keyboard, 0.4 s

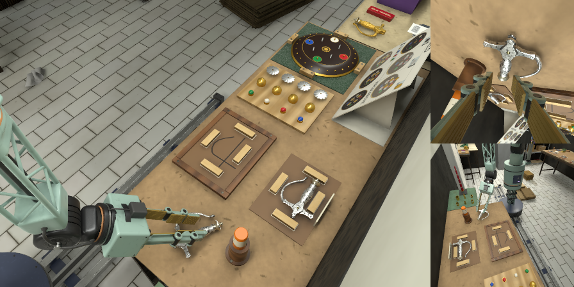R -59 821 306, 75 62 20, -40 19 90, 42. Base. Camera 1666, 0 82 58, 100 0 0

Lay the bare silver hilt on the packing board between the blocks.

> d6 f24 w1 x30
